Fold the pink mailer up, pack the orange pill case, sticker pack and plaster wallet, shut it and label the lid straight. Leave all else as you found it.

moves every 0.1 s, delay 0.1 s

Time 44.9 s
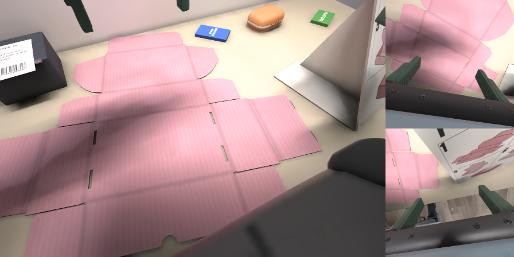C556 R566523301500600501590500543110e630491265 L484527306500600500590500543110e435507258 E474555

hold
R500498500 L500498500
R500493499e500492497 L500493499e501492498
R501487499e500484496 L501487499e502485496
R501482499e500478495 L500481499e503480496
R500478500501500500500e499476495 L500478499e504479496
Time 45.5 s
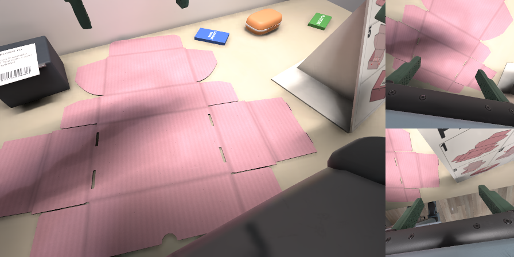C556 R566523302499600501590500543110e630491265 L484527307500600500590500543110e435507258 E474555

R500475500e498475495 L500475500501500500500e506477496
R500478500e499476496 L500477500e505479496
R500481500e499477497 L500480500e504480497
R500481500e499478497 L500482501e504480497
R500481500e499479497 L500482501e504480497
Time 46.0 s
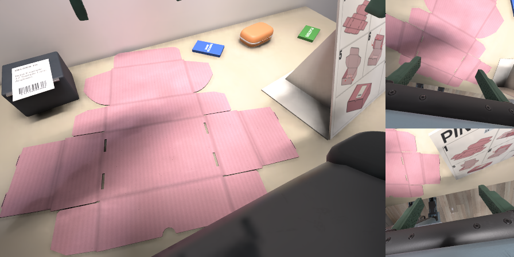C556 R564522305500600502590500543110e628490265 L482526310500600501590500543110e436507259 E474555

R500483500e500480498 L500483500e503482497
R500482500e499479498 L500481500e503481497
R500480501e499478498 L500480500e504480497
R500479500e499478498 L500479500e504479497
R500480500e499478498 L500480500e504479497
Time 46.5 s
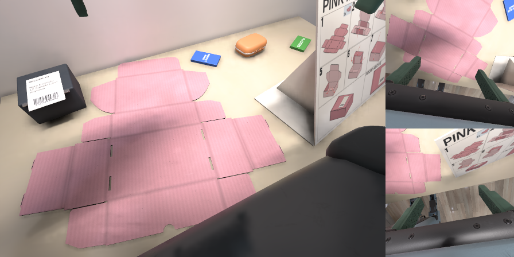C556 R563522308499600502590500543110e626489267 L481526312500600501590500543110e436507260 E474555

R500480500e499478498 L500480500e504479497
R500479500e499478498 L500480500e504480497
R499480500e499479498 L499481500e504480498
R499482501e499480499 L500482500e504481498
R500482501e499480499 L500482501e504481498
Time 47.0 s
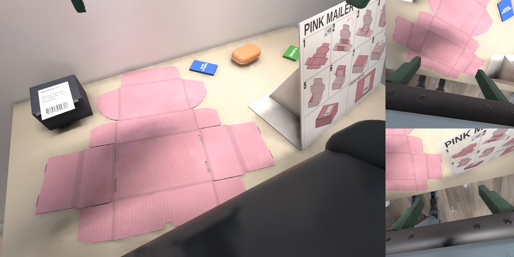C556 R562522310500600502590500543110e624488268 L480526315500600501590500543110e437507261 E474555

R500485501e500480499 L500485501e503482498
R500491500499500500500e501483500 L500491501499500500500e500487499
R500497500
R500500501 L500501501
L500501500
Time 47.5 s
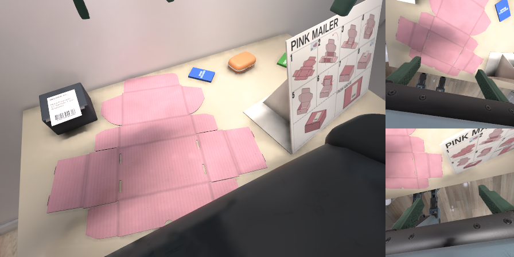C556 R560526313500600501590500543110e623487270 L478530318500600500590500543110e437508262 E474555

hold
hold
hold
hold
L502499500500499498500
L504499500500499497500
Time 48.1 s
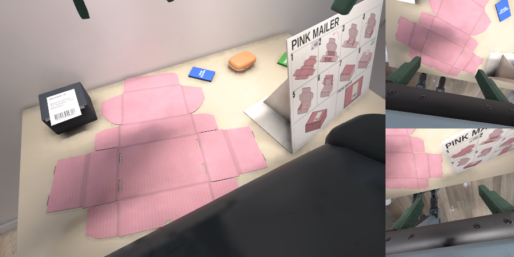C556 R560525313500600501590500543110e623487270 L479529318500600500590500543110e437508262 E474555

L506500500501498495500
L509500500501497493500e493500498
L511499500500496491500e494498498
L513498500500495490500e494499498
L515497500500495488500e491500497
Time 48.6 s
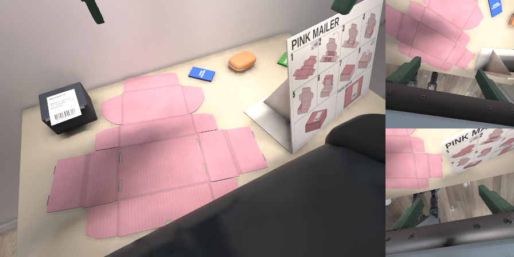C556 R560525313500600501590500543110e623487270 L483529318513599501587488548110e434508262 E474555

L517495499499494486500e490501497
L519492497498492484500e489502498
L521491496497491482500e487502497
L523488496496490480500e486501496
L523484495494489478500e485501496
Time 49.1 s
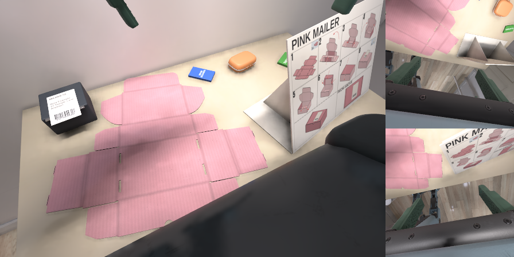C556 R560525313499600501590500543110e623487270 L494525317541591502572466561110e429508261 E474555

L523479494491488477500e485501495
L521476493488487476500e485503496
L520472493486487475500e484504495
L517467493484486473500e482505495
L514463494481485472500e481505494
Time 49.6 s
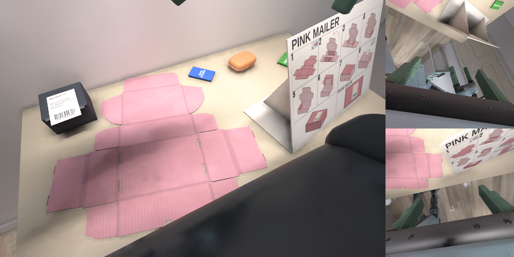C556 R560525313499600501590500543110e623487270 L506512313577564501536457583110e421509258 E474555

L509460496477485472500e482504493
L504457498474486471500e482503492
L499456501472486471500e481504491
L492457505469486471500e481505491
L485458509466487470500e480505489
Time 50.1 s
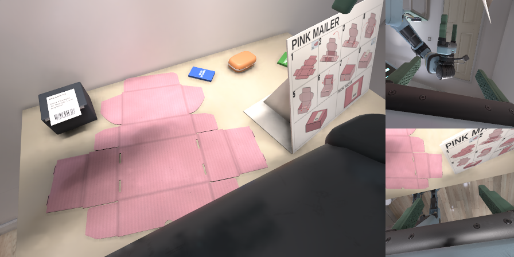C556 R560525313499600501590500543110e623487270 L509489312598517507494495600110e411511254 E474555

L479461514463488469500e481505489
L473466518461488469500e480507488
L468474522460489469500e480507487
L462481525459489468500
L458491527458490468500
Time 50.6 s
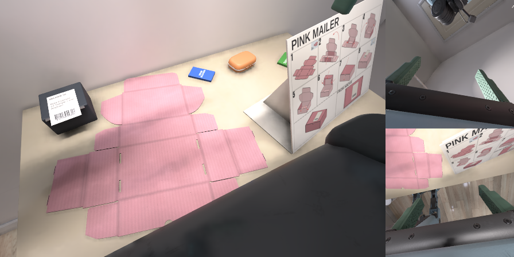C556 R560525313499600501590500543110e623487270 L494471321590474535492569572110e400514248 E474555

L456500528458490469500
L454510528458489470500
L453519525459488471500
L452527522461487472500
L453534518462485473500e486503484
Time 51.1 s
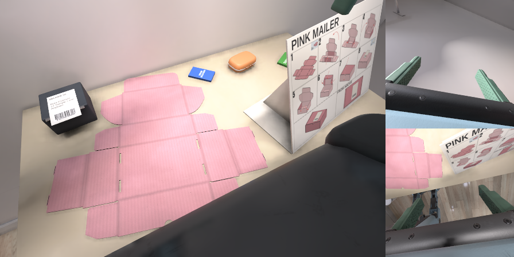C556 R560525313499600501590500543110e623487270 L469476336560473575535593505110e390516239 E474555

L454541512463484474500e487504485
L456547505464484475500e488501484
L458550497465484477500
L461553490466483478500
L465553482466482479500e490500484
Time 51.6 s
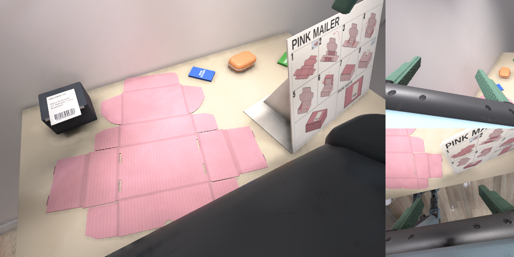C556 R560525313499600501590500543110e623487270 L445500339529512595578554469110e383517230 E474555

L468554476467482481500e491499484
L471552470469482483500e492498484
L475550464470482485500
L479545460471483487500
L481542457472483489500
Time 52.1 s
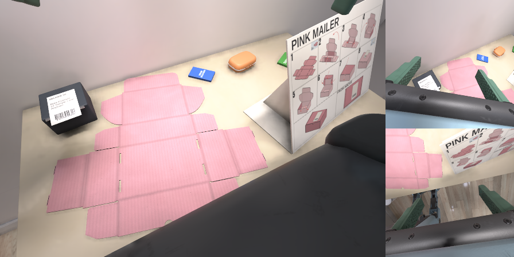C556 R560525313499600501590500543110e623487270 L429529323511559580598506482110e378518221 E474555

L484538455473484491500
L486533454475485493500
L488528454476486494500
L490523455478487496500
L491519457480488497500
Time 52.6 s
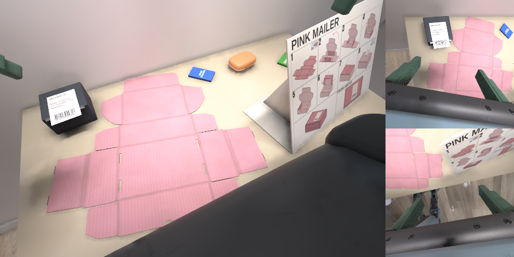C556 R560525313499600501590500543110e623487270 L421548298504589546598488514110e374519214 E474555

L492515460481489498500
L493512463483490499500
L495509467485492499500
L495506471487493500500
L496504475489494500500
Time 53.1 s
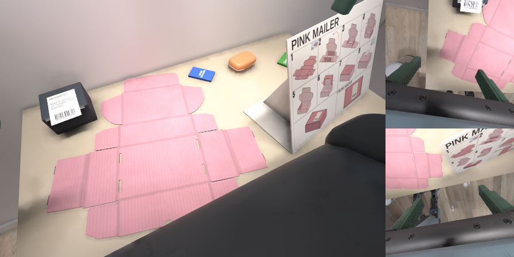C556 R560525313499600501590500543110e623487270 L417555277501599515593493536110e372520208 E474555

L497504479491496500500
L497503483492497500500
L498501487494497501500
L499500492496498501500
L500501496
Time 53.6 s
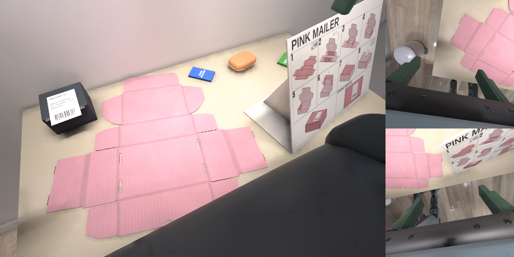C556 R560525313499600501590500543110e623487270 L416557267500600501590500543110e372520206 E474555

hold
hold
hold
E507498
E529493
E559486
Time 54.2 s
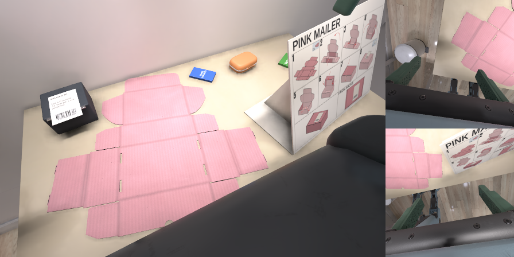C555 R562525312500600501591500542110e623487268 L416557267500600500591500542110e371520208 E475555

E583480
E588479
E571483
hold
hold
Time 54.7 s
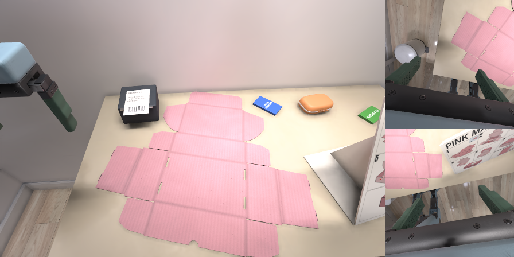C550 R590528281500600501600500504110e630490217 L439559296500600500600500504110e374522258 E498550

hold
hold
hold
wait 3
B498501498
B497502497
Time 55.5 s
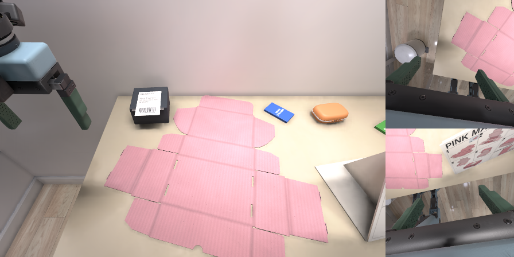C550 R592528277500600501600500500110e630490212 L442559298500600500600500500110e376522262 E500549

hold
B499501499
L500500502 B499501498
L500500501 B498501497
B498502497
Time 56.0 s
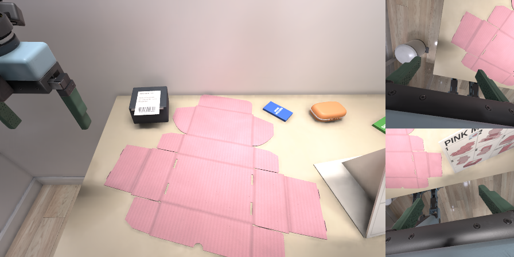C550 R592528277500600501600500500110e630490212 L441559298500600500600500500110e376522262 E500549

B497503496
B496503495
B495503494
B494504494
B494504493
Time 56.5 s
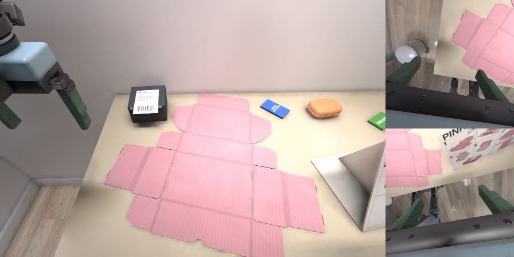C550 R592528277500600501600500500110e630490212 L441559298500600500600500500110e376522262 E500549

B494505493
B493505492
B493505491
B492506490
B492506490
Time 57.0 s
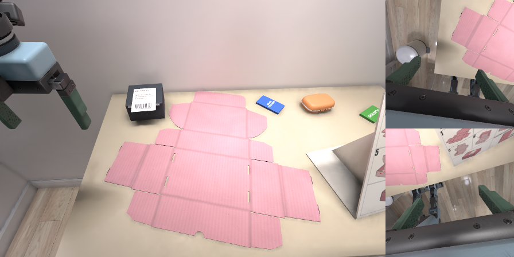C550 R592528277500600501600500500110e630490213 L441559298500600500600500500110e376522262 E500549

B492506491
B492506491
B492507490
B491507489
B491506489
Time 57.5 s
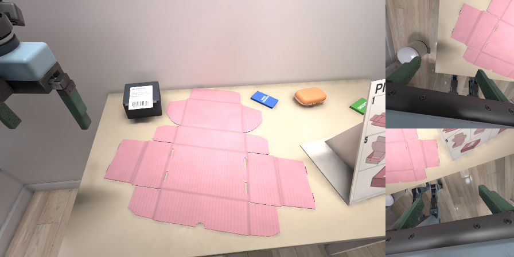C550 R592528277500600501600500500110e630490213 L441559298500600500600500500110e376522262 E500549

B492506490
B492506490
B492506491
B492506491
B492505491
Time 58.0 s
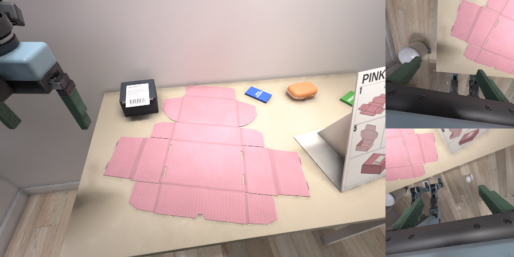C550 R592528277500600501600500500110e630490213 L441559298500600500600500500110e376522262 E500549

B493505491
B494505492
B494505493
B494504494
B495504494
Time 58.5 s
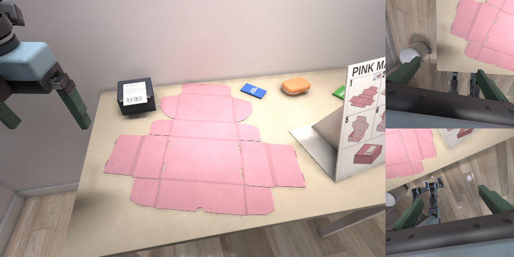C550 R592528277500600501600500500110e630490212 L441559298500600500600500500110e376522262 E500549

B496503495
B497502495
B497502496
hold
B498501499
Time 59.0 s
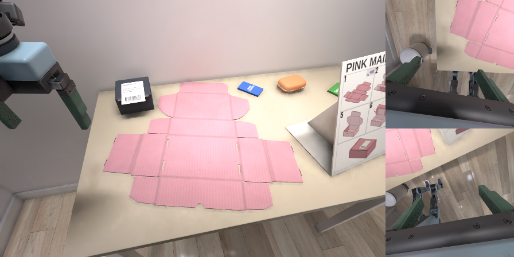C550 R592528277500600501600500500110e630490212 L441559298500600500600500500110e376522262 E500549

hold
hold
hold
hold
hold
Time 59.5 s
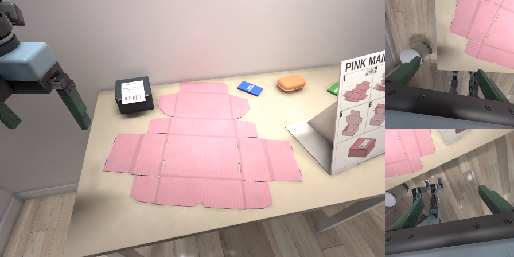C550 R592528277500600501600500500110e630490212 L441559298500600500600500500110e376522262 E500549

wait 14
E508502
E529506
E559513
E592520
E620527
